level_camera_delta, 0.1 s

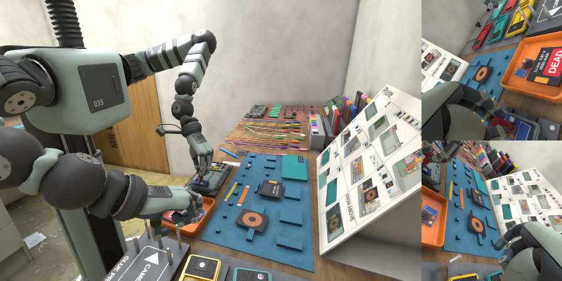R -70 288 297, 18 98 9, 86 -21 46, 29, tips 13 11 91, 13 67 91, 6 37 62, -8 34 55. L -51 323 547, -3 100 -7, -64 4 77, 5, tips 12 -30 105, 20 -48 105, 5 -48 105, -9 -36 47. Base. Camera 381, -2 38 93, 100 6 0

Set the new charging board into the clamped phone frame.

R500500500500500500501t500499500i500500500m500500500r500500500 L500501500500500500495t501490497i499505498m500504498r500500500 B500500500
